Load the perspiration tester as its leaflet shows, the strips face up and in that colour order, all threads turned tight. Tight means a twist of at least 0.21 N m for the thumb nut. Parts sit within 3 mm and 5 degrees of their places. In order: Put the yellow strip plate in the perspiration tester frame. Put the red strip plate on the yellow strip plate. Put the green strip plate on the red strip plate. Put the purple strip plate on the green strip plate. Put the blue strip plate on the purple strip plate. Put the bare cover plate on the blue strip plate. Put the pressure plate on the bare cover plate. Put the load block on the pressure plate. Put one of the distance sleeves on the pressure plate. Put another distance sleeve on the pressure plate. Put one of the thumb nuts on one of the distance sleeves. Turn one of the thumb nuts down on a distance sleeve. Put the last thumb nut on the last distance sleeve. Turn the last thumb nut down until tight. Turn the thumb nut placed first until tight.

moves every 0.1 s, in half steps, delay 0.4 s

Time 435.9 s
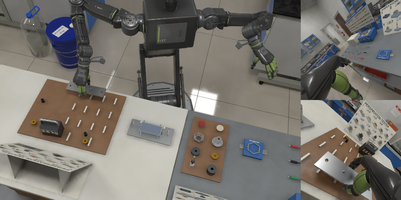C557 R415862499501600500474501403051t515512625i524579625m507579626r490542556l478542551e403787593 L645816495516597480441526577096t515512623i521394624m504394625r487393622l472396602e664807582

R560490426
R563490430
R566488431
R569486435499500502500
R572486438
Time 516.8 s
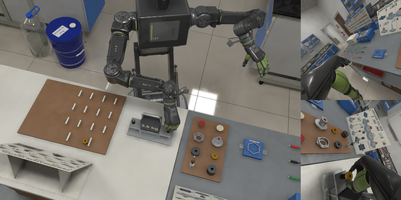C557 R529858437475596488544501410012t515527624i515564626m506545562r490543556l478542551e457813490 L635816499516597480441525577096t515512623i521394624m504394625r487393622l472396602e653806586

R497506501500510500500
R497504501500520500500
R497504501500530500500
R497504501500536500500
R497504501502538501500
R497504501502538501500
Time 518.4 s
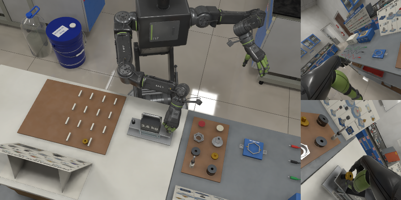C557 R529858436472596504488500401012t513527624i515564626m506545562r490543556l478542551e473814490 L635816500516597480441525577096t515512623i521394624m504394625r487393622l472396602e653806586

Rt500499500i500501500
Rt500497500i500503500
Rt500496500i500505500
Rt501485499i500516499m500499505r500498504l500499501
Rt501484500i500519499m500499506r500499503l501498505
Rt501489500i500513499m500501507r500498507l500499504
Rt501496500i500504500m500500506r500499504l500499503
Rm500500505r500500504l500500502
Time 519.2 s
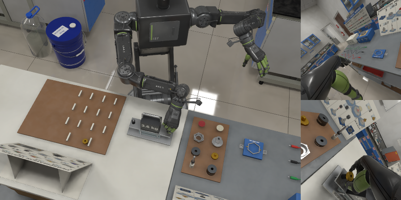C557 R529859436472596504488501401019t513523624i515569626m506545562r490543556l478542551e473814490 L635816499516597480441525577096t515512623i521394624m504394625r487393622l472396602e653806586

Rm500499504r500500502
R497498497r500500502l501500502
R498496490500498500500r500500502
R498494486500496500500r500500502l500500502
R495496482498496499500r500499501
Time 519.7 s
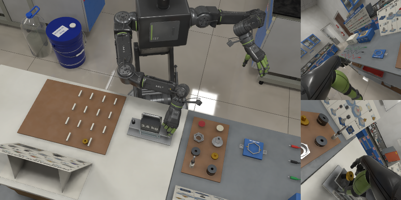C557 R529859436472596504488501401039t515509624i515584625m506544573r490541563l478540556e473814490 L635816500516597480441525577096t515512623i521394624m504394625r487393622l472396602e653806586

R495496482498496499500r500499501l500500501
R495496482499496497500
R495494487501496498500
R497496488t500504501
R505496489t500507501
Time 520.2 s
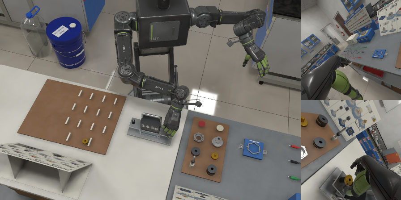C557 R528859433472596503491501400039t515509624i515584625m506544574r490541566l478540559e474814490 L635816499516597480441525577096t515512623i521394624m504394625r487393622l472396602e653806586

R514496489t500511501
R514496484t501514500
R509496480t502516500
R497498479t500517500e514490502
R483498479t498515500e503488499
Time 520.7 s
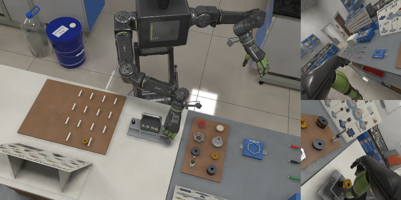C557 R529859430473596504493502400048t514500624i515584625m506544574r490540566l478539559e475813490 L635816500516597480441525577096t515512623i521394624m504394625r487393622l472396602e653806586

R474498486t496511499
R469498495
R468498503t493501500
R471500511t493496500
R478500519t493491501
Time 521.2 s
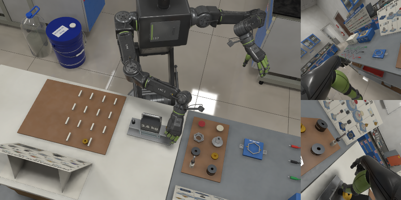C557 R531858425473596503493501400033t520516624i515584625m506544574r490540566l478539559e480811490 L636816499516597480441525577096t515512623i521394624m504394625r487393622l472396602e653806586

R487500523t495488501
R497502525t498486501
R509502524t500485500
R520500520t503486500
R526500514t506488500
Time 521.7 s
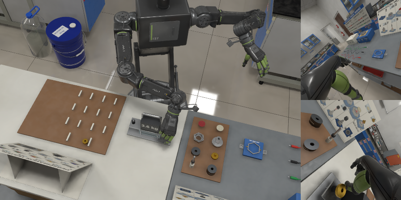C557 R525858425473596503492501400026t512522624i515584625m506544574r490540566l478539559e473812489 L635816499516597480441525577096t515512623i521394624m504394625r487393622l472396602e653806586

R531500505t510493500
R528500495t512499501
R519498487498500499500t513503501
R509498480t510507501
R497500479t504509501
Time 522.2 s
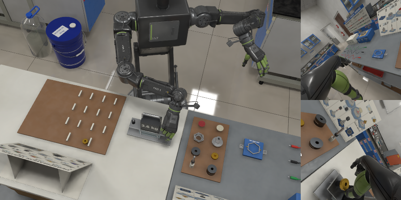C557 R527858429473596503493501400046t506503623i515584625m506544574r490540566l478539559e473812490 L635816500516597480441526577096t515512623i521394624m504394625r487393622l472396602e653807586

R488498483t501510500
R480496491t499508500
R473498497t496506500
R468498503t493505500
R467500509t490503500
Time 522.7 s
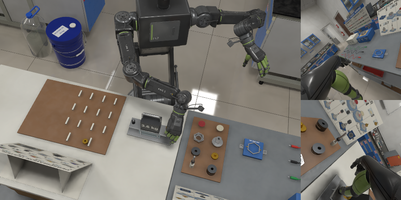C557 R531859425473596503493501400044t523505624i515584625m506544574r490540566l478539559e480812490 L636816499516597480441525577096t515512623i521394624m504394625r487393622l472396602e653806586

R471502515t487499500
R474504523t484493501
R487504529t484486501
R501504531t482480501
R519504526t489477500
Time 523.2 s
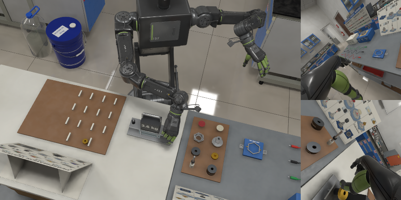C557 R527858424474596502492500400028t529521623i515584625m506544574r490540566l478539559e476812490 L636816499516597480441525577096t515512623i521394624m504394625r487393622l472396602e653806586

R527502517t496481499
R521500507t502489499
Rt506495500
Rt507500501
Rt507504502
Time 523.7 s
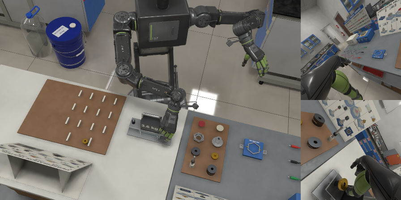C557 R526859429473596503493501400041t504507623i515584625m506544574r490540566l478539559e472813490 L634815500516597480441526577096t515512623i521394624m504394625r487393622l472396602e653807586

Rt507506502
Rt507509501
Rt507511501
R503498497t507512500
R511498494t506513500
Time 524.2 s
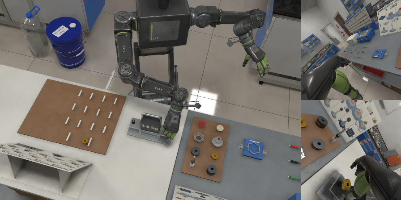C557 R528859430473596503493501400049t511500623i515584625m506544574r490540566l478539559e474813490 L635816500516597480441525577096t515512623i521394624m504394625r487393622l472396602e653806586

R517498488t506515500
R513498482t504516500
R501500478t502516500
R489498480t500512500
R482498485
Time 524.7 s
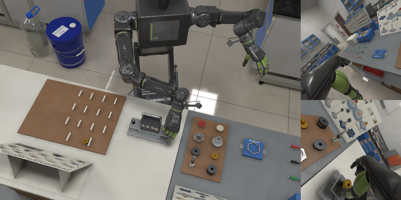C557 R530859430473596503493501400046t516502624i515584625m506544574r490540566l478539559e476813490 L635816500516597480441525577096t515512623i521394624m504394625r487393622l472396602e653806586

R477496492t497499500e490494498
R476498500t495494501e482494496
R473498505t493491501
R474502514t491489501
R477502522t490485500
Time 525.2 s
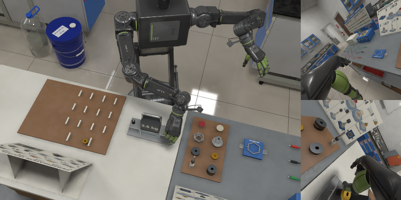C557 R530859424473596503493501400029t521519624i515584625m506544574r490540566l478539559e479812490 L635816499516597480441525577096t515512623i521394624m504394625r487393622l472396602e653806586

R488502527t490482500
R502502529t495480499
R515502524t500483499
R524500515t503490499
R526500505t505496500
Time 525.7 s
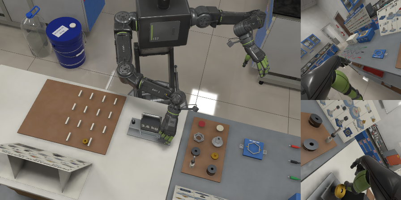C557 R524858425473596502492500400029t513520624i515584625m506544574r490540566l478539559e473812489 L635816499516597480441525577096t515512623i521394624m504394625r487393622l472396602e653807586

R523500497t505501501
R518498490t505504501
R511496485t504508501
R501496483t504510501
R493498481t501512500
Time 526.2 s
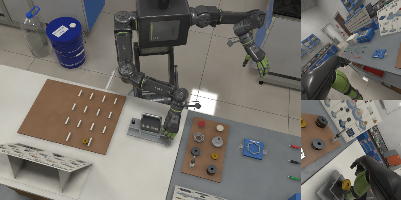C557 R529859429473596503493501400050t511498623i515584625m506544574r490540566l478539559e474813490 L635816500516597480441525577096t515512623i521394624m504394625r487393622l472396602e653807586

R481498483t499513500
R473498488t497514500
R468500494t495512500
R463502503t490510500
R462504511t487506500
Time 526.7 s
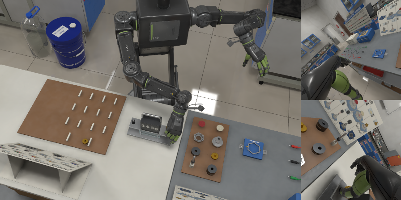C557 R532859426473596503493501400046t520502624i515584625m506544574r490540566l478539559e480812491 L635816500516597480441525577096t515512623i521394624m504394625r487393622l472396602e653806586

R469504519t485498500
R484504526t489491501
R501502527t494487501
R513500524t498486501
R522500519t502486500
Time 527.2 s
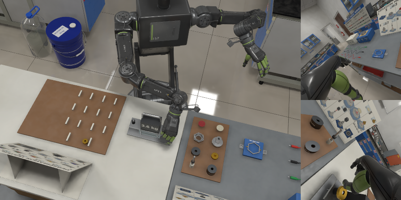C557 R526859424473596502492500400024t519524623i515584625m506544574r490540566l478539559e475812490 L635816499516597480441525577096t515512623i521394624m504394625r487393622l472396602e653806586

R526500514t506487500
R527496512t510491501
R523490513t514497501
R516482514t513502501e512486499
R506478516t506505501
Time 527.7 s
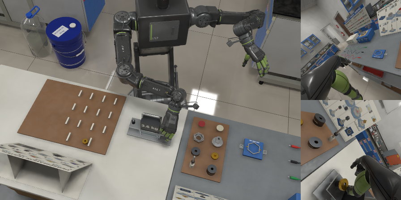C557 R526859429472596503493501400039t503510623i515584625m506544574r490540566l478539559e472813490 L635816499516597480441526577096t515512623i521394624m504394625r487393622l472396602e653807586

R494474517t500505501
R490478513t497504500
Rt497503500
hold
R499498502
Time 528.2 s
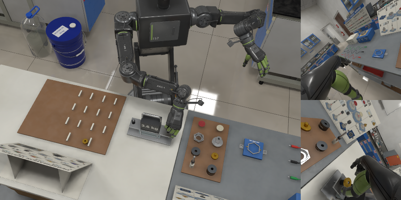C557 R531856433473596502493501400042t518506624i515584625m506544574r490540566l478539559e476811490 L636816500516597480441525577096t515512623i521394624m504394625r487393622l472396602e653806586

hold
hold
hold
R497482503t500504500i500495500
R497462503
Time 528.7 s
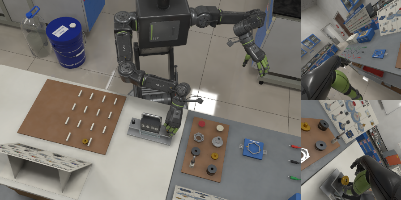C557 R530854433473596503493501400039t515510624i515584625m506544574r490540566l478539559e474810489 L635816499516597480441525577096t515512623i521394624m504394625r487393622l472396602e653806586

R497436501499502497500t500504500i500495500
R496418500t500503500i500496500
R484406497500502496500t500503500
R468410492500504496500t500503500i500496500e483450499
R437438480499504493500t501515498i501485497m500500498r500500498l501500499
R413472469499504493500t500505499i500495499m499500500r500500499l501500500
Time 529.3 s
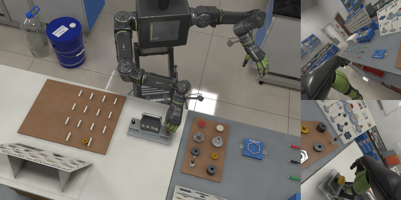C557 R530847433473596503492501400033t515513624i515579625m506544574r490540566l478539559e474807489 L635816499516597480441525577096t515512623i521394624m504394625r487393622l472396602e653806586

R398506464499504493500t500498500i500504500m500500501r500500501l500500501
R396524464499504493500r500500501
R395532465499504493500
R398532469499504493500e429516512
R396532473498504495500
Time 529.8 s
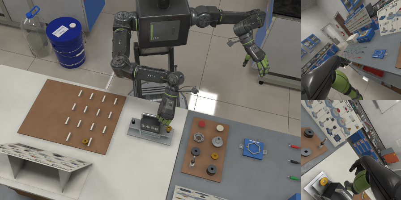C557 R519829429478598502489500401016t515524623i516567624m506543573r490540565l479539558e465799488 L635816500516597480441525577096t515512623i521394624m504394625r487393622l472396602e653806586

R394534478498504495500
R393536484499504493500
R390534490499504493500
R389532498499504493500
R390534505498504495500
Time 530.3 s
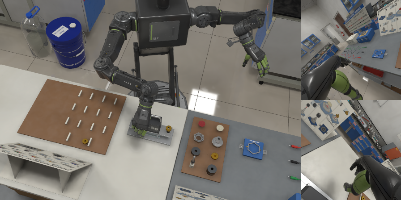C557 R489838418485599503485500401027t515517624i515576625m506544575r490540566l478539560e440806492 L635816499516597480441525577096t515512623i521394624m504394625r487393622l472396602e653807586

R391534512498504495500e432514544
R393534517499504493500e431506550
R393532522499504493500e437510551
R394534526498504495500e439510556
R395532529498504495500
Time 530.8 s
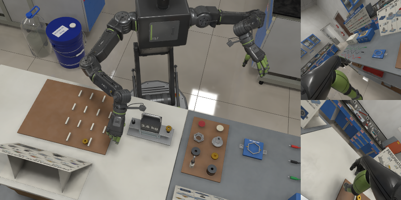C557 R463847416490599502482500402027t515517624i515576625m506544575r490540566l478539560e425811500 L635816499516597480441525577096t515512623i521394624m504394625r487393622l472396602e653807586

R397534528499504493500
R408540524499504493500
R426546519498504495500
R457540511
R482530505
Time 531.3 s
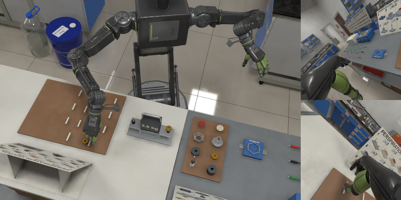C557 R435856421496600501479500402027t515517624i515576625m506544575r490540566l478539560e408813514 L635816499516597480441525577096t515512623i521394624m504394625r487393622l472396602e653807586

R498514504500502500500
R501504503
hold
hold
hold
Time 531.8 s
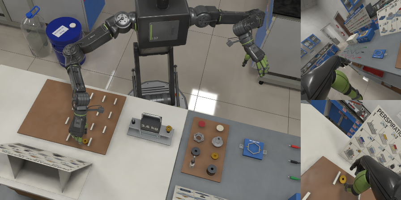C557 R419867425500600500476500403027t515517624i515576625m506544575r490540566l478539560e402815522 L635816499516597480441525577096t515512623i521394624m504394625r487393622l472396602e653807586

hold
hold
R504496502
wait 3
R501506503
R501514503
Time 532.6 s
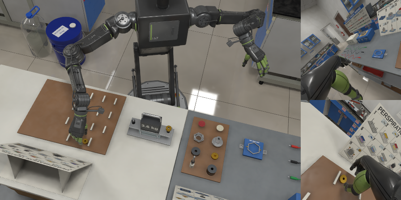C557 R419868425500600501475501403027t515517624i515576625m506544575r490540566l478539560e402816522 L635816499516597480441525577096t515512623i521394624m504394625r487393622l472396602e653807586

R502524505
R502530505
R500532504
R499528502
R499520502
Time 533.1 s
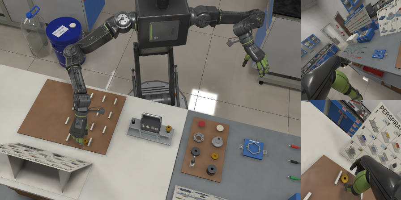C557 R420870425500600501475501403027t515517624i515576625m506544575r490540566l478539560e402816522 L635816499516597480441525577096t515512623i521394624m504394625r487393622l472396602e653807586

R499512502
R499504502
hold
hold
hold
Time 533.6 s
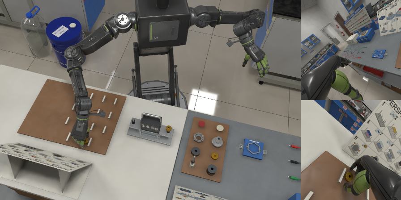C557 R420878426500600501475501403027t515517624i515576625m506544575r490540566l478539560e403819522 L635816499516597480441525577096t515512623i521394624m504394625r487393622l472396602e653807586

Rt500505500i500496500
hold
Rt500505500
Rt500504500i500497500
Rt500504500i500497500
Ri500497500
Rt500504500i500497500
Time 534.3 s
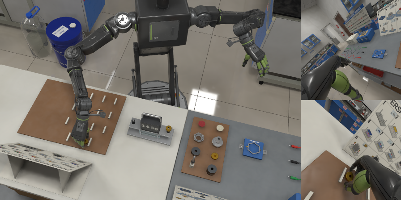C557 R420878426500600501475501403022t515521624i515573625m506544575r490540566l478539560e403819522 L635816499516597480441525577096t515512623i521394624m504394625r487393622l472396602e653807586

Rt500504500i500497500
Rt500504500i500497500
Rt500506499i500495499m500500499
Rt501519494i502482495m500500497r500500497l501500498
Rt503531487i504470488
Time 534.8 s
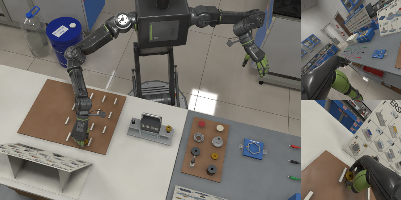C557 R420878426500600501475501403016t515525624i516569625m506544575r490540566l478539560e403819522 L635816499516597480441525577096t515512623i521394624m504394625r487393622l472396602e653807586

Rt504535485i506466485m500500497r500500497l501500497
Rt505534485i500465483m500500497r500500497
R504496502t512532485i494467482m500500497r500500497l500500498
R501492503t508521489i502481489m500500497r500500497l500500498
R499484502t509521490i503482490m500500497r500500497l500500498
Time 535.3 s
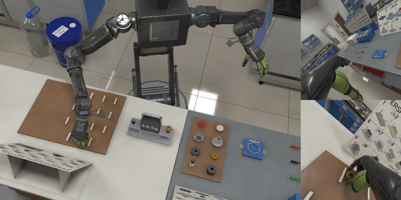C557 R420878426500600501475501403007t512531623i528565625m506544572r490540564l479540558e403819522 L635816499516597480441525577096t515512623i521394624m504394625r487393622l472396602e653807586

R499482502t506489507i497514507m500500506r500500505l500499504
Rt505487508i496516509
Rt506490508i497514508l500500504
Rt507495505i498508505
Rt507492504i498509504
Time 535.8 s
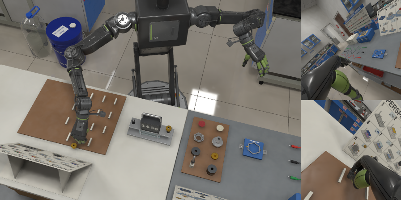C557 R420876426500600500475500403000t509552616i519542616m507544567r490540560l479540555e403819523 L635816499516597480441525577096t515512623i521394624m504394625r487393622l472396602e653807586

Rt505474503i498523503
Rt505470502i499529502
Rt506473502i499525502
hold
hold
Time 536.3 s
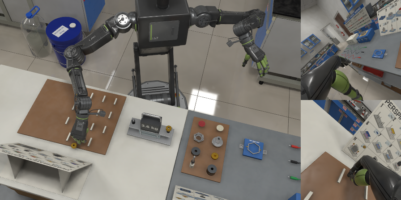C557 R420876426500600501475500403000t508548622i517548623m507544574r490540566l479539559e402818523 L635816499516597480441525577096t515512623i521394624m504394625r487393622l472396602e653807586

Ri499500500
Rt501500500
hold
hold
hold
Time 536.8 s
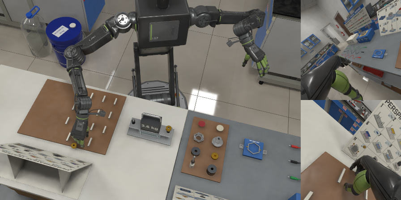C557 R420876426500600501475501403028t514517624i516577626m507544574r490540566l479539559e402818523 L635816499516597480441525577096t515512623i521394624m504394625r487393622l472396602e653807586

R499494502
R499492502
R499488502
R501486503
R502476501
R501466503
R499460502
R499456502
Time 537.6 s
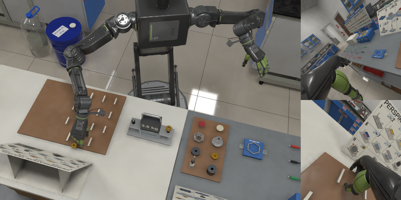C557 R420874426500600501475500403028t515517624i515577626m507544574r490540566l479539559e402818523 L635816499516597480441525577096t515512623i521394624m504394625r487393622l472396602e653807586

R499474502
R499502502
R499516502
hold
hold
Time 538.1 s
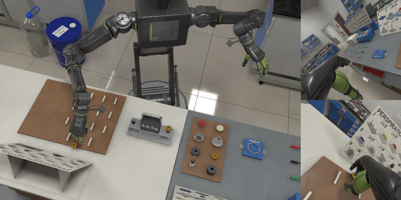C557 R420866426500600500475500403028t515517624i515577626m507544574r490540566l479539559e402816523 L635816499516597480441525577096t515512623i521394624m504394625r487393622l472396602e653807586

R501498503
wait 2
R499490502
R497482501
R492470499
R481464494
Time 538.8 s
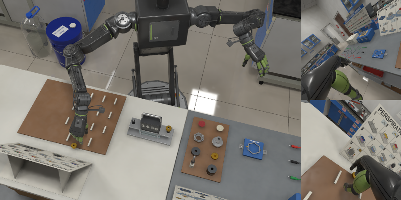C557 R420868426500600501475501403028t515517624i515577626m507544574r490540566l479539559e402816523 L635816499516597480441525577096t515512623i521394624m504394625r487393622l472396602e653807586

R466474489
R453490483
R448500479
R452506480
R468518488
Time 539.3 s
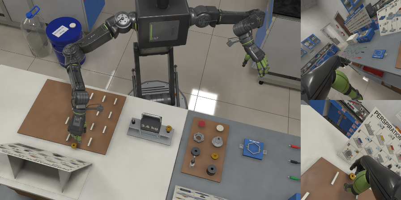C557 R417862424500600500475500403028t515517624i515577626m507544574r490540566l479539559e402814522 L635816499516597480441525577096t515512623i521394624m504394625r487393622l472396602e653807586

R485526495
R496524500
R499514502
hold
R501500503
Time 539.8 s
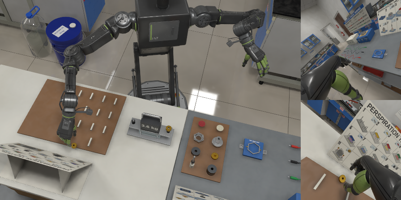C557 R406864420500600501475501403028t515517624i515577626m507544574r490540566l479539559e404815519 L635816499516597480441525577096t515512623i521394624m504394625r487393622l472396602e653807586

hold
hold
R499498502
hold
hold
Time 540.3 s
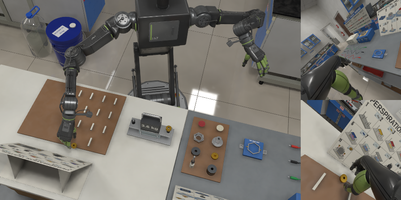C557 R406868419500600501475500403028t515517624i515577626m507544574r490540566l479539559e404817519 L635816499516597480441525577096t515512623i521394624m504394625r487393622l472396602e653807586

hold
R501504503
R499514502
R499524502
R499530502
R501532503
R501530503
R502520501e503502497
R499512502
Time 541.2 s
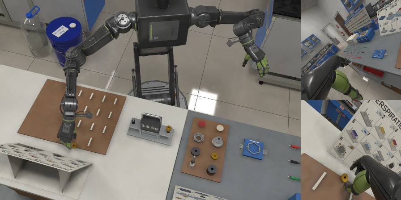C557 R405871420500600501475501403028t515517624i515577626m507544574r490540566l479539559e405818519 L635816499516597480441525577096t515512623i521394624m504394625r487393622l472396602e653807586

R499502502
hold
hold
hold
Rt500505500i500494500
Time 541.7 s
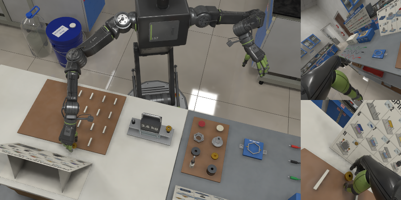C557 R405878420500600501475500403028t515517624i515577626m507544574r490540566l479539559e406820519 L635816499516597480441526577096t515512623i521394624m504394625r487393622l472396602e653807586

hold
Rt500505500i500493500
Rt500504500i500493500
Rt500504500i500493500
Rt500504500i500493500
Rt500505500i500497499
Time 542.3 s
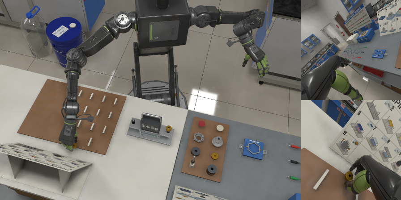C557 R405878420500600501475501403021t515521624i515572626m507544574r490540566l479539559e406820519 L635816499516597480441525577096t515512623i521394624m504394625r487393622l472396602e653807586

Rt501515496i502483494m500500498r500500499l500500499
Rt503530490i506470487m500500497r500500497l500500497
Rt505541481i509460478m500500497l501500497
Ri508461479m500500497r500500497
Ri508460479m500500497r500500497l501501498
